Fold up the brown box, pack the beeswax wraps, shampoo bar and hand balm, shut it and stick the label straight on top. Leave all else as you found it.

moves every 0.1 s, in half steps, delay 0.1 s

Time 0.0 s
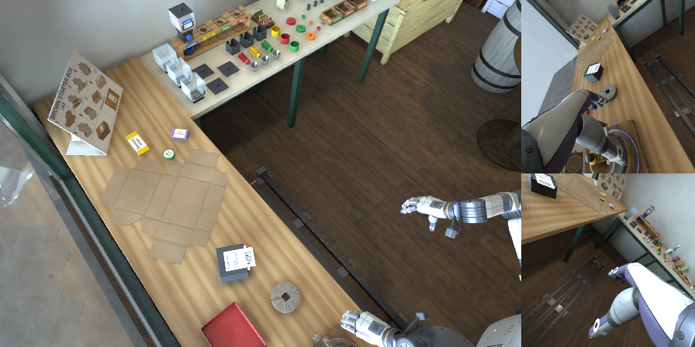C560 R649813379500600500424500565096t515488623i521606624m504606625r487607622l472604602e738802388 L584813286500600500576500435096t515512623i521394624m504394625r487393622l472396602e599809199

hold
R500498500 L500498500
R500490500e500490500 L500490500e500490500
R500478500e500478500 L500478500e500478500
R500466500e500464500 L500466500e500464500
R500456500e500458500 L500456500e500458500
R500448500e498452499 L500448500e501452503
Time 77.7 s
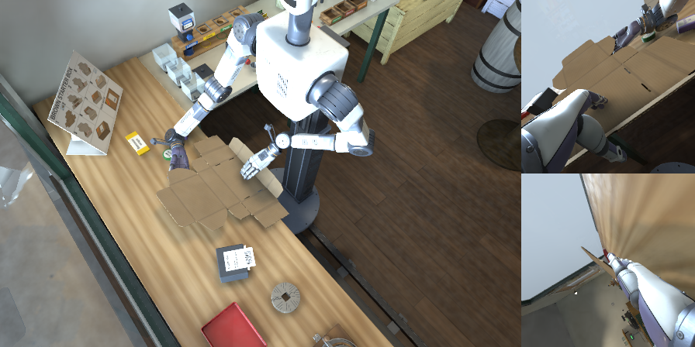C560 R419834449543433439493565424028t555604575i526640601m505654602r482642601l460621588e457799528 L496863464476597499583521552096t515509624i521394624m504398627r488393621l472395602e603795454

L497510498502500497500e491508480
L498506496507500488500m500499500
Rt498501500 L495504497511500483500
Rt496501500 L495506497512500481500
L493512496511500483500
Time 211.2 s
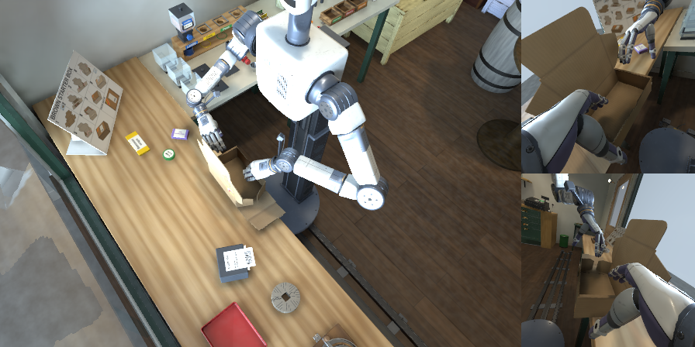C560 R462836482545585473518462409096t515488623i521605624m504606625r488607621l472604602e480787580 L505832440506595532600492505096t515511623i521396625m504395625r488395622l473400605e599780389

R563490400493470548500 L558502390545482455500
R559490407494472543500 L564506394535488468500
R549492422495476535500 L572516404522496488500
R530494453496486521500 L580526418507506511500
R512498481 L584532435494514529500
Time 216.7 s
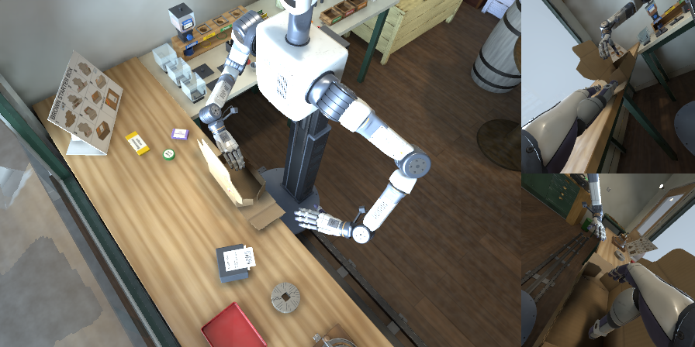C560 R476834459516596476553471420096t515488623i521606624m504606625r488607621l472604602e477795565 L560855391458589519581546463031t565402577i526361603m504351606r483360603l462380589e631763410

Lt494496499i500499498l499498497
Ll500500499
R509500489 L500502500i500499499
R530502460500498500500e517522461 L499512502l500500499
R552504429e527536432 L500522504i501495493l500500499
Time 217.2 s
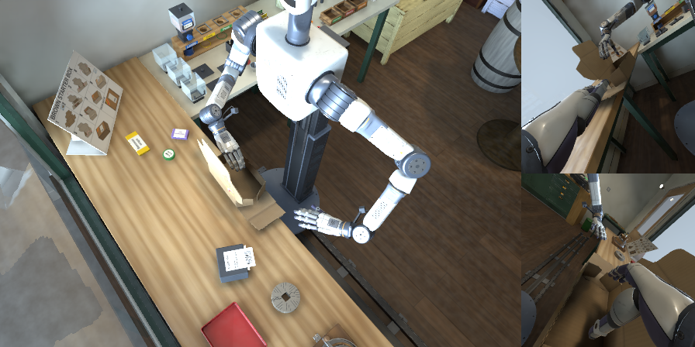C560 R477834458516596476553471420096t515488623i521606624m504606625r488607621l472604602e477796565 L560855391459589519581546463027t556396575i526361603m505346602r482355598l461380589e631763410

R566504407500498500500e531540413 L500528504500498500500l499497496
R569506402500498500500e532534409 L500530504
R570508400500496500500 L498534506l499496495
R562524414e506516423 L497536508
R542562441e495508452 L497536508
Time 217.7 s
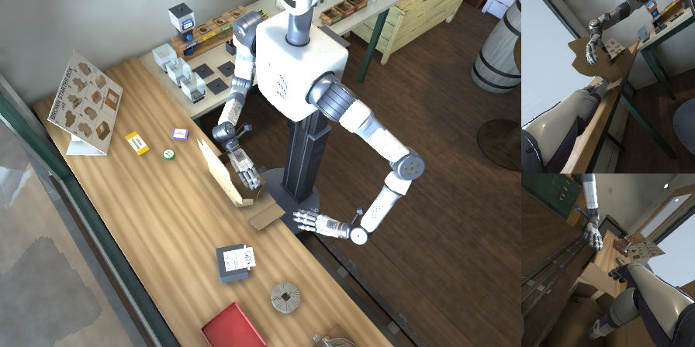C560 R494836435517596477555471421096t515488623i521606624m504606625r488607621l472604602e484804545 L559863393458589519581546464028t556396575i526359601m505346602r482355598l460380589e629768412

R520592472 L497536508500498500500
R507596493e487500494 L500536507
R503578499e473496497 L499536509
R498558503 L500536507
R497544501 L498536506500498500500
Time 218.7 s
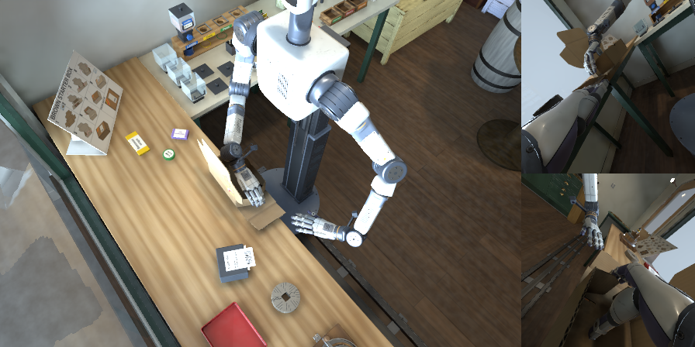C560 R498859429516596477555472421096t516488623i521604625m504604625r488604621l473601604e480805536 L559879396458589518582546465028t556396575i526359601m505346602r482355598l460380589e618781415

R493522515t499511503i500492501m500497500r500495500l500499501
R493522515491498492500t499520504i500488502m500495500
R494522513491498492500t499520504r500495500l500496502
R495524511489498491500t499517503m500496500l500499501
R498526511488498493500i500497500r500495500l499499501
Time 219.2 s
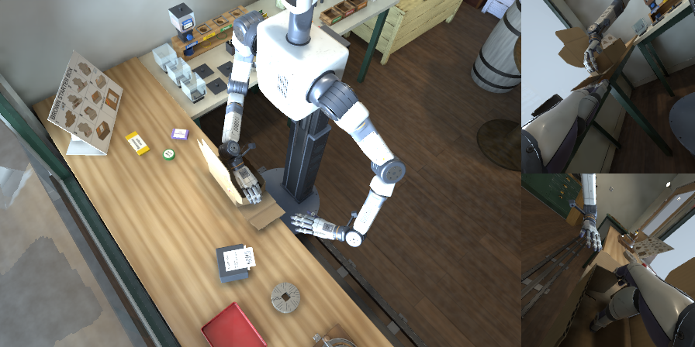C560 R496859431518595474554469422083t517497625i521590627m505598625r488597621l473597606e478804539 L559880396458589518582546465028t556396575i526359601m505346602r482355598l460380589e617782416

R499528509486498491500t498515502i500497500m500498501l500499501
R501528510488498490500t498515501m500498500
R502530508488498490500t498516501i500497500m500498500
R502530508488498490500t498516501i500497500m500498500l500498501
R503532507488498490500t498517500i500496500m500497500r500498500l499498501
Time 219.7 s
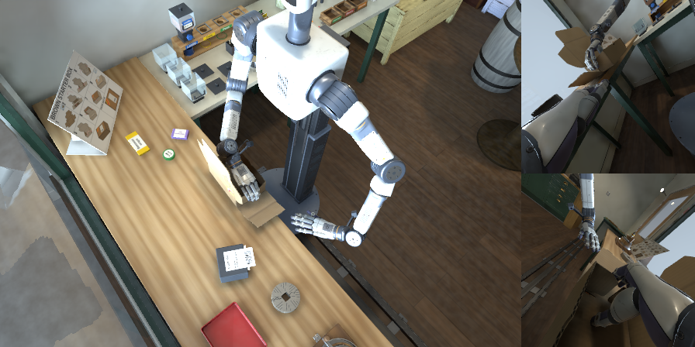C560 R494858433520593470553464424072t518504627i521586627m505595626r488593621l473594607e477804542 L559880397458589518582546465028t556396575i526359601m505346602r482355598l460380589e617782416

R504532505489498488500t498517499i500496499
R505532503489498488500t498517499i500496500m500497500
R506530502488500490500t498515498i500495499m500496500r500497500
R502524504486500491500t500517495i500482497m500484499r500490500
R500518507t499510496m500483499r500482500
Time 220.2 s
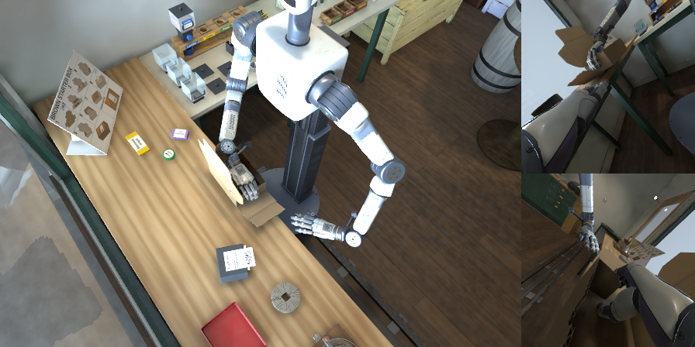C560 R494860433524591465552458426043t517527625i521581626m505590626r488590621l473594608e477804543 L559880396458589518582546465028t556396575i526359601m505346602r482355598l460380589e618782416

R499514509493500493500t499503498m500485499r500481500
R496510510494500494500t499498500i500496500r499488500
R496510510t499492502i500503501m499498500r500496500l499496501
R495510508t499489502i500506501r500502500l500489502
R495512508t499487503i500506501r500503500l500483502
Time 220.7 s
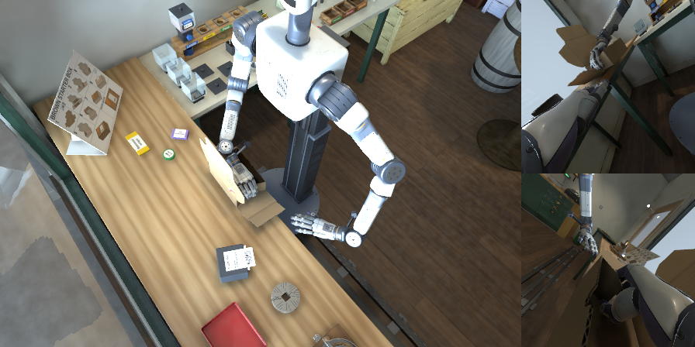C560 R494862434527588460551452428023t516533622i521568625m504573625r488571621l473592608e479804544 L559880396458589518582546465028t556396575i526359601m505346602r482355598l460380589e618782416

R494512510501500498500t499488503i500501501m500498501r499500500l500485501
R494512510i500502501m500501501r500498500l499497500
R494514510t499494502i500498500m501500500r500495500l499500500
Rt499498501i500496499m500499499l499500500
Rt499495501i500496499m500499499l500499500
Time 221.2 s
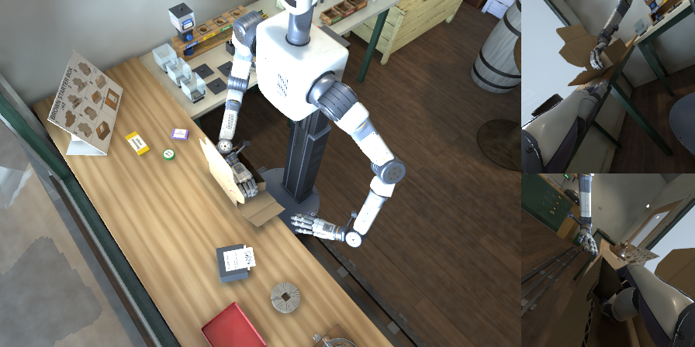C560 R493862435527587460550452428023t516535622i521573626m504573625r487570622l472581609e479803544 L559880396458589518582546465028t556396575i526359601m505346602r482355598l460380589e618782416

Rt499492502i500498500
Rt499491502i501500500m500501500l501499500
Rt498490503 L497502501
Ri501500500l500499500 L477502507
Ri500499500 L448500515
Rt498491502 L427496522e494506498
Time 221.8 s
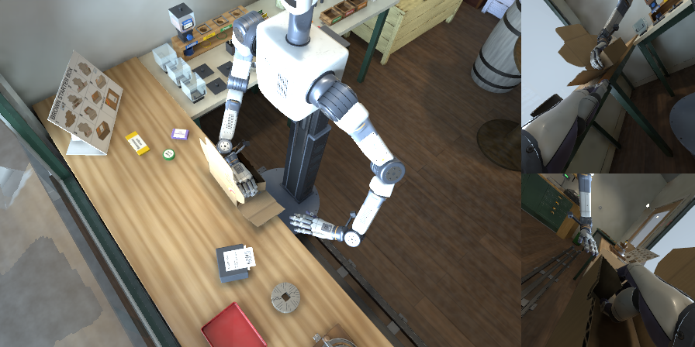C560 R493862435527588460550452428023t516535622i521574625m504573625r487568621l473580609e479803545 L556880397458589518582546466028t556396575i526359601m505346602r482355598l460380589e617782416

L422490526500502500500
L434470515500510500500
Rt498490503 L446448499501518503500
Rl500498500 L451434488502522504500
Rt499491503i500498500 L446436487504524505500
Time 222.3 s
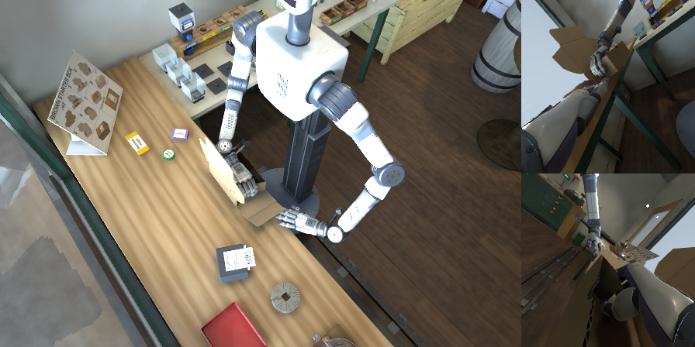C560 R493862435528588460550452428023t516535621i521574625m504573625r487568621l473580609e479804545 L540873400459589521578546459028t556396575i526359601m505346602r482355598l460380589e617782413

L440440493502526504500
L434444499502528504500
Rt498490502l500498500 L435450513503528502500e469496452
Ri500499500 L434454527505530503500e463502458
Rt498489502 L436462538505530503500m499500499e459510467
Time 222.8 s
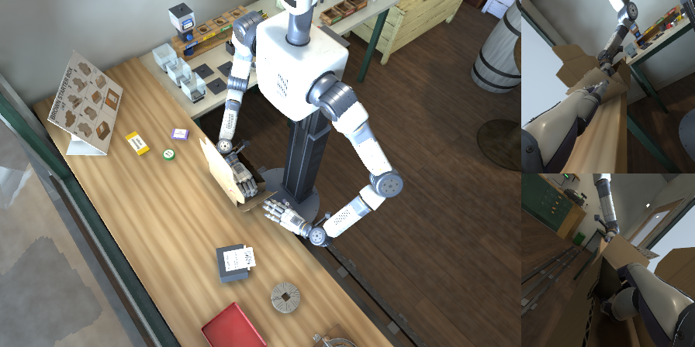C560 R493862435527588460550452428023t516536622i521574625m504573625r487568621l473578609e479803545 L525858401463587532566549443028t556396575i526359601m505347602r482355598l460380589e612779401

L433470546504530505500
Rt498490503i500498500 L436480552502528501500
Rt499492502i500496499l500498501 L441486553498524499500m500499500
L459492538497514498500m500500501
Ri500498500 L479498518498506499500m500499500
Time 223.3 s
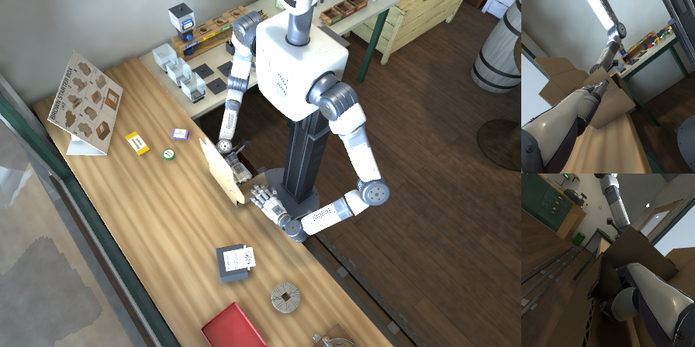C560 R493862435527588460550452428022t517535621i521573625m504572624r487568621l473578609e479803545 L510852413470586541550551430028t556396575i526359601m504346602r482355598l460380589e601783395

Rl500499500 Lm500499498
Rm500502501l500501500
Rt498491503 L500500500
hold
hold
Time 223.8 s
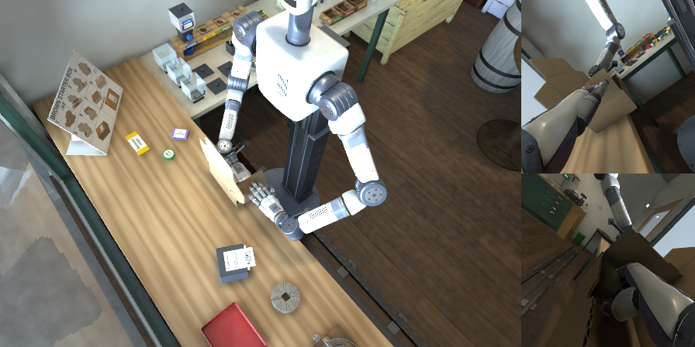C560 R493862436528588460550452428022t517535621i521573625m504572625r487568621l473578609e479803545 L509852414471586541549551429028t556396575i526359601m504346601r482355598l460380589e599784395

Rt498490502i500499500l500501500 Lm501500500
Rm500502500
Rt498489502
Rt498489503
Rt498491503i500498500
Rt498492503i500496500m500501501 Lm500500501
Ri500497500
R498510503500498500500
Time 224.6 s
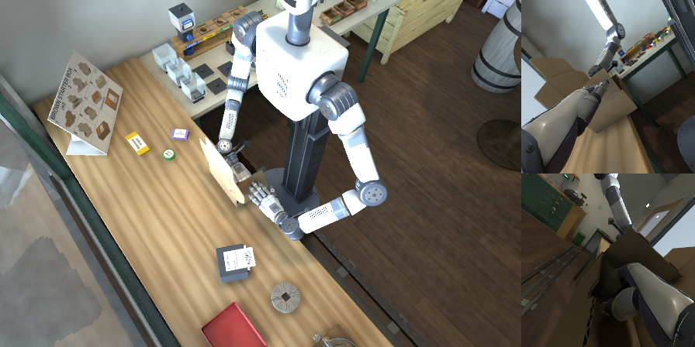C560 R493862436528588460550452428022t517536622i521573625m504572625r487568622l473579609e479803545 L509852414471586541550551429028t556396575i526359601m504346602r482355598l460380588e599784395

Rt498490502i500499500m500502500 Lm501502502
Lm501503503
Rt498489502 Lm501503502
Rt498489503i500499500l500501500 Lm501500499
hold
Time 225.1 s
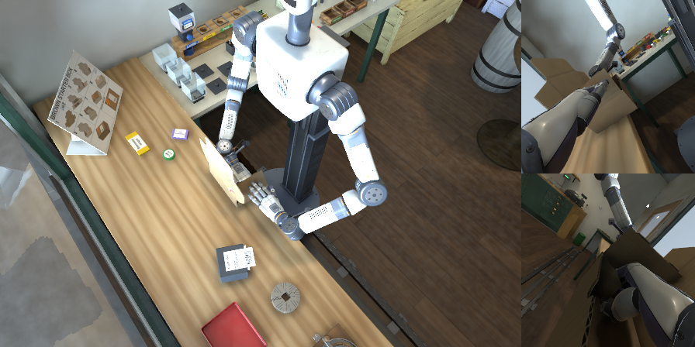C560 R493862436528587460550452428022t517535621i521574625m504572625r487568622l473579609e479803545 L509852414471586542549551430028t556396575i526359601m504347603r482355598l460380588e599784395

hold
Lm500501501
L501502498
L519512481498492499500
Rm500502501 L546524458498480499500m501501502
L569534439498470499500
L579538431498466499500e549478519
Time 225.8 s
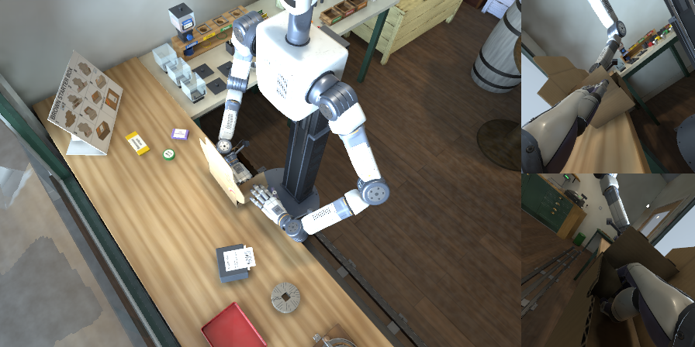C560 R493862436528587460550452428023t517536621i521574625m504573625r487568622l473580609e479803545 L513854410469586540554550432028t556396575i526359601m505347602r482355598l460380588e603783396

L583536432498470499500m499500500e541478517
L588534432498474499500m500499499e537480516
L591526442498480499500e532484513
R500512504 L595520447499486497500m500499499e528482508
L578492452501498498500e521474489
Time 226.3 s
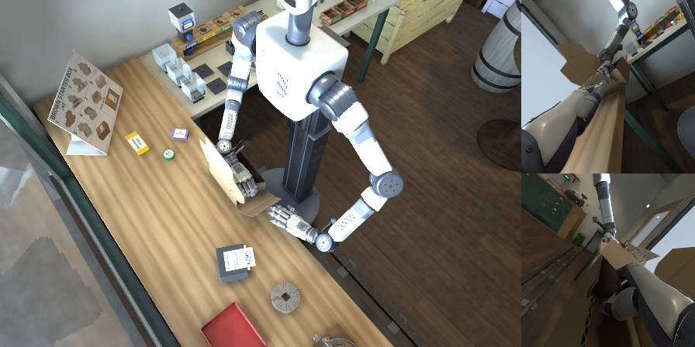C560 R493862436528587460550452428024t517535622i521574625m504574626r487568622l473580609e479803545 L534862394460587530569550447028t556396575i526359601m505347602r482355598l460379588e613778401

Rl499500500 L548458457502514501500
L509424468502528504500
L479404477504536505500
L466404486505538503500
L467412489505536503500e480470449
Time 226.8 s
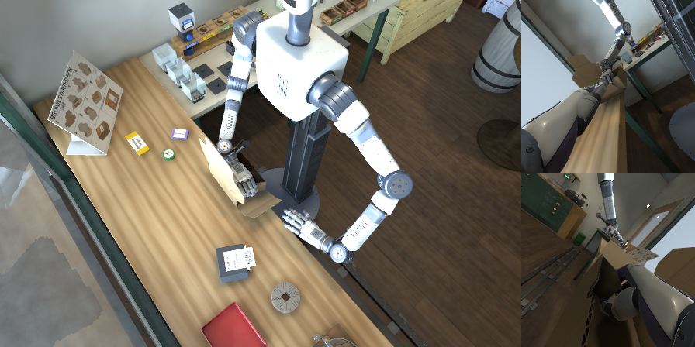C560 R493862436528588460550452428024t517536621i521574625m504574626r487568622l473581609e479804545 L544850385463585536560552440028t556396575i526359601m505346602r482355598l460379588e616770394

L477442492503524502500
L489474495
hold
hold
hold
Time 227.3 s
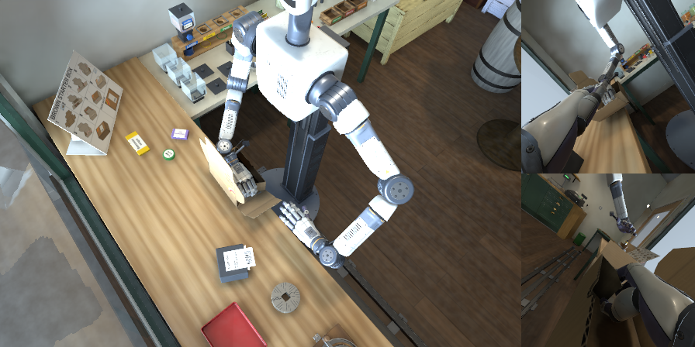C560 R493862436528588460550452428024t517536621i521574625m504574626r487568622l473581609e479804545 L540838383469584544548554431028t556396575i526359601m505346602r482355598l460379588e613766386

Lt501501500i500498497l500500499
Lt516514508i499505505m500505505r500501501
Lt522542526i497517515m500518515r501508508l501500499
Lt507571543i496523518m499535521r503516514l504504504
Lt467590543i496523514m499535517r504532521l508507507
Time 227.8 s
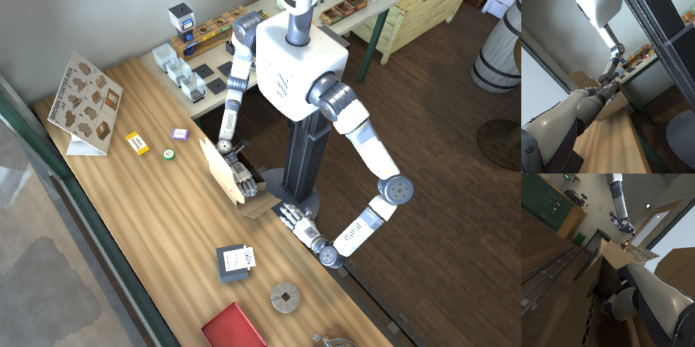C560 R493862436528588460550452428023t516536621i521574625m504574626r487568622l473581609e479804545 L540838383469584544548554431040t574419590i524371611m505357612r483360602l461382591e613766387

Lt445578526i497519509m500530509r504523514l510513510
Lt449549509i499512506r502515508l507509507
Lt472525498r501510504l503505504
Li500502501m500502500l501502502
Lt495504498
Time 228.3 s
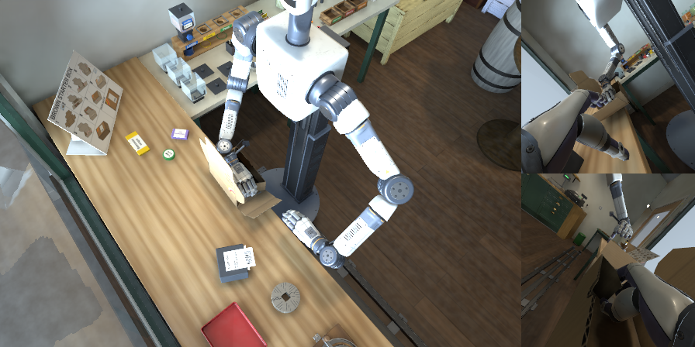C560 R493862436528588460550452428023t516536621i521574625m504574626r487568622l473581609e479804545 L540838383469584544548554431096t519510624i521394624m504393625r487390621l471395602e613766387

Lr500502500
L497502501502500501500t497487501i500516501m500512500r500512500l501509505
L493506503503500502500t499483501r500512500
L491508504505500503500t500484501i500514501m500512500r500511500
L489510502505500503500t500487500i500512500m500512500r500511500l501510504
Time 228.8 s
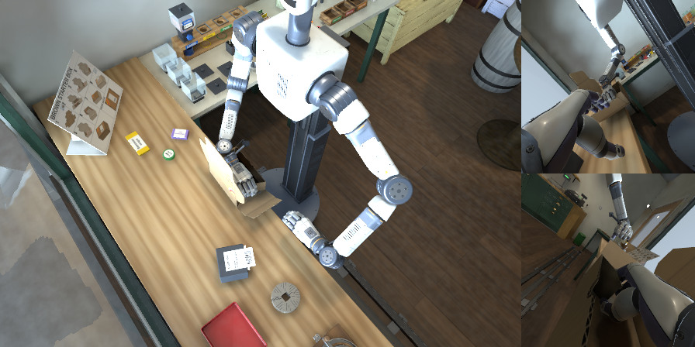C560 R493862436528588460550452428023t516536621i521574625m504574626r487568622l473581609e479804545 L539839384468583545548556432077t515498624i521409625m504404625r487404622l472403606e612767387

L489512502507500504500t500486500i500513500m500512500r500511500l501511503
L488514504507500504500t500486500i500511500m500512500r500511500l500511502
L488514504507500504500t500488500i500512500m500512500r500512500l500511500
L488514504507500504500t500491500i500505500m500512500r500512500l500510499
L488516504507500504500t500499500i500505500m500511500r500512500l500510500
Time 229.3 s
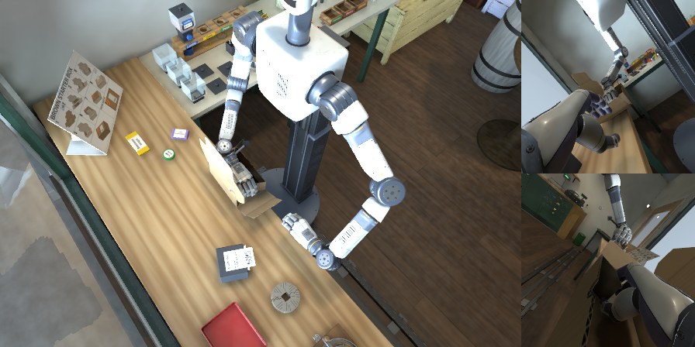C560 R493862436528588460550452428023t516536621i521574625m504574626r487568622l473581609e479804545 L536841385465579550546561435041t515480624i521426626m504422625r487420622l473420609e609772388

L486516503508500505500t500498500i500504500m500505500r500505500l500505500
L486516503508500505500t501500500i500502500m499500500r500504500l500504500
L485516505508500505500t501489498i500506499m500501499
L485516505507500504500t500497500i500502500m500501500
L485516505507500504500t500490498i500507499m500505500
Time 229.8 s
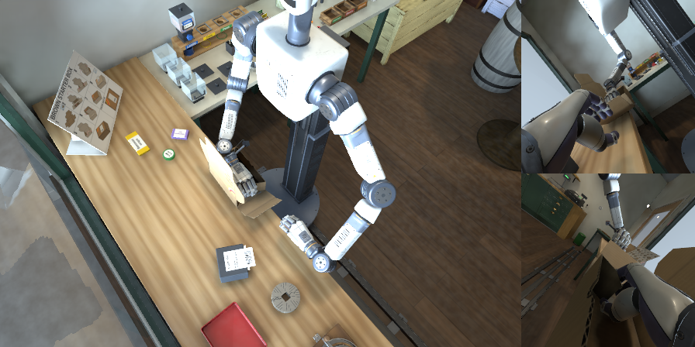C560 R493862436528588460550452428023t516536621i521574625m504574626r487568621l473581609e479804545 L533845386461574555543568440028t516473624i521432625m504429625r487430622l473428609e603778390

L488514504507500504500t499504501i500498501m500501501
L488512504507500504500
L489512502505500503500
L491512504505500503500
R499510502t499494502i500499500 L492512502503500502500
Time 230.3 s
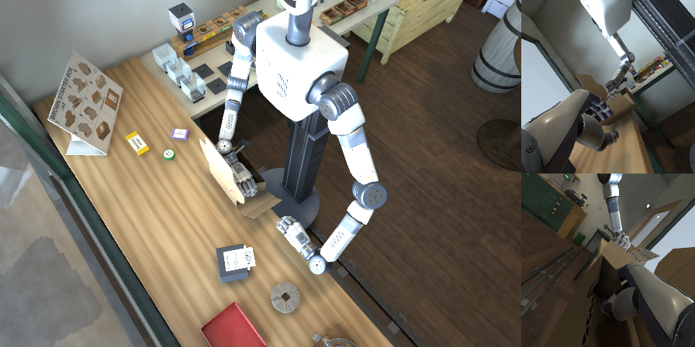C560 R493862436528588460550452428023t516536621i521574625m504574626r487568622l473581609e479804545 L530848387458569559540572444029t515475624i521431626m504431626r487430622l473428609e597783391

R498506499t500499500i500499500 L492510502503500502500
R499504497500500500500t500498500i500502500m500502500r500502500l500502500 L481510512503500502500
R500502496t500495501i500505500m500505500r500505500l500504500 L462516530
R503502495t499498501i500502500m500502500r500502500l500502500 L452512543
R503500495500500500500t499496501i500502500m500503500r500503500l500503500 L457504542e495508511
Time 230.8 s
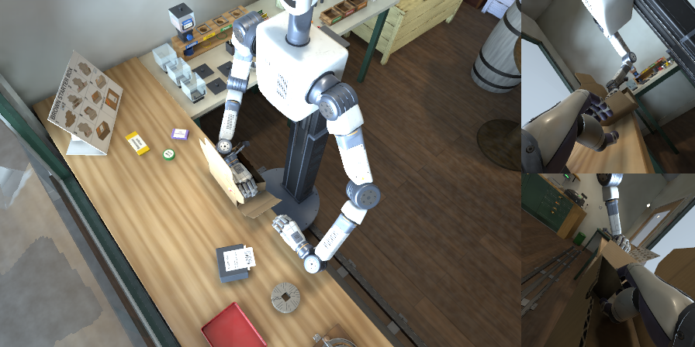C560 R493862435528588461550452428027t517535621i521577625m504577626r487571622l473584609e479804544 L525851392457567561539574446030t515476624i521431626m504431626r487430622l473428609e592786392

R504500493502500501500t498482503i500508500m500506500r500511500l499510498 L469494535
R504500493503500502500t498475503i500510500m500505500r500511500l499511498 L477488528
R504502493505500503500t498469502i501512500m500506500r500511500l499509498 L484488521
R503506495507500504500t498467501i501509500l500505498
R502508497507500504500t498463499i500505500m500505500r500506500 L496498502
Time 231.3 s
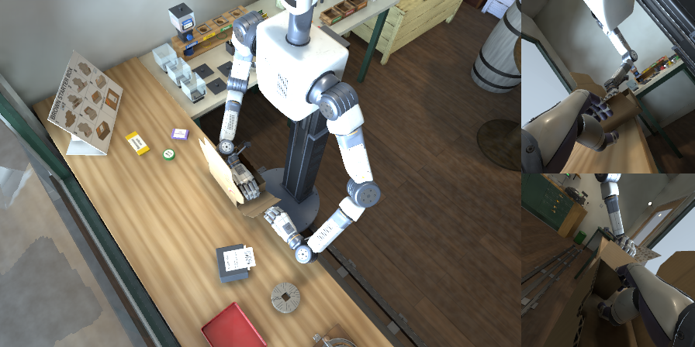C560 R494860433526589462551454427046t517525623i521589625m504583626r487583622l472596607e478804543 L518849399457567561539574445030t515476624i521431626m504431626r487430622l473428609e593787395

R502510501507500504500t497462498i500501500l500501500 L497500501
R500512504t497462497i500497500l500501500
Rt497463496i500495500
Rt498487500i500499500m500499499l500494502
Rt499502500i500497500m500497499
